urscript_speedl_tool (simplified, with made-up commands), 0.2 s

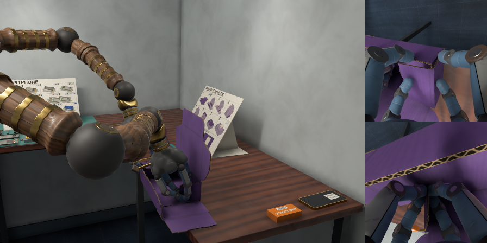R 6 518 1007, 39 92 -1, 68 -28 68, 1, tips 0 -9 175, 11 3 177, 0 12 177, -10 0 177. L -136 464 1160, 30 88 -36, -82 43 38, 68, tips 0 43 179, 43 0 179, 6 -45 179, -43 0 179. Base. Camera 538, 0 25 97, 100 -1 0

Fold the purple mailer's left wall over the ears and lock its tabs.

right: speedl(in_tool([0.001, 0.001, -0.001, 0.00, 0.00, 0.00]), a=5)
right: rq_move(255)
right: set_thumb([0.000, 0.000, 0.000])
right: set_index([0.000, 0.000, 0.000])
right: set_middle([0.000, 0.000, 0.000])
right: set_ring([0.000, 0.000, 0.000])
left: speedl(in_tool([-0.017, -0.009, -0.019, -0.45, 0.44, 0.12]), a=5)
left: rq_move(171)
left: set_thumb([0.000, 0.000, 0.000])
left: set_index([0.000, 0.000, 0.000])
left: set_middle([-0.013, 0.005, -0.002])
left: set_ring([0.000, 0.000, 0.000])
set_base([0.000, 0.000, 0.00])
